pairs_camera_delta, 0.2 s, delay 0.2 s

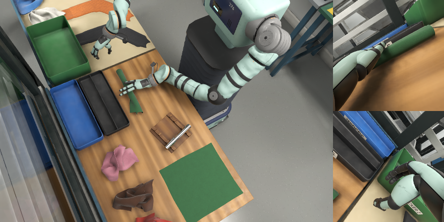R -303 -271 1224, -9 40 91, -87 42 -26, 46, tips 13 10 104, 17 69 105, 4 69 105. L -179 -110 1312, -60 31 74, 67 -31 68, 23, tips 47 -87 63, 22 -121 81, 3 -125 89. Base. Camera 1938, 8 -40 -91

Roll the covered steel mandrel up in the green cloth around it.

R: position x=+0 y=+0 z=+0 thumb thumb_x=+0 thumb_y=+0 thumb_z=+0 index index_x=+0 index_y=+0 index_z=+0 middle middle_x=+0 middle_y=+0 middle_z=+0 | L: position x=-4 y=+3 z=+2 rotation rx=+0.7 ry=+0.3 rz=-0.1 grip=-1 thumb thumb_x=-1 thumb_y=+0 thumb_z=+0 index index_x=+0 index_y=+1 index_z=+1 middle middle_x=-1 middle_y=+0 middle_z=+1 | base forward=+0 left=+0 turn_left=+0.0
